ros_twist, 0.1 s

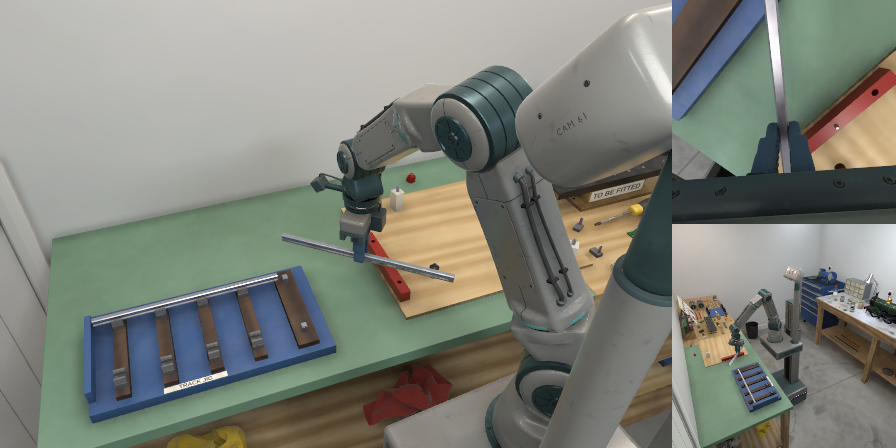R 484 109 108, 0 0 -100, 71 -70 0, 10. Camera -251 472 846, 72 -30 -63, -40 -92 -1

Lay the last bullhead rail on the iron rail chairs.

twist: {linear: {x: -0.045, y: 0.241, z: -0.007}, angular: {x: -0.02, y: -0.04, z: 0.55}}
gripper: {position: 0.000}
